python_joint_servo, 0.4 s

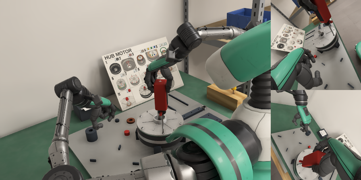R joints 119 25 -76 114 83 -88 64, 395 55 301, 2 -3 -100, 90 44 0, 35, tips 6 21 123, 22 68 125, 6 73 125, -13 75 122, -28 82 110. L joints 84 67 -60 100 111 -79 -39, 484 237 192, 0 0 -100, -31 95 0, 16, tips 17 -25 106, 17 -69 108, 6 -44 74, -10 -40 66, -21 -39 60. Torso joints 237. Base. Camera -269 554 742, 76 -46 -46, -56 -83 -9
right.servo_j([2.081, 0.433, -1.325, 1.981, 1.450, -1.544, 1.117])
right.gripper.move(0.035)
right.move_thumb(0.006, 0.021, 0.123)
right.move_index(0.022, 0.068, 0.125)
right.move_middle(0.006, 0.073, 0.125)
right.move_ring(-0.013, 0.075, 0.122)
right.move_little(-0.028, 0.082, 0.110)
left.servo_j([1.462, 1.165, -1.043, 1.748, 1.943, -1.386, -0.678])
left.gripper.move(0.016)
left.move_thumb(0.017, -0.025, 0.106)
left.move_index(0.017, -0.069, 0.108)
left.move_middle(0.006, -0.044, 0.074)
left.move_ring(-0.010, -0.040, 0.066)
left.move_little(-0.021, -0.039, 0.060)
torso.move(0.237)
base.move(0.000, 0.000, 0.000)

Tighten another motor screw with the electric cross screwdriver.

right.servo_j([2.082, 0.432, -1.322, 1.979, 1.449, -1.546, 1.119])
right.gripper.move(0.019)
right.move_thumb(0.026, 0.065, 0.104)
right.move_index(0.020, 0.050, 0.119)
right.move_middle(0.004, 0.057, 0.120)
right.move_ring(-0.013, 0.067, 0.120)
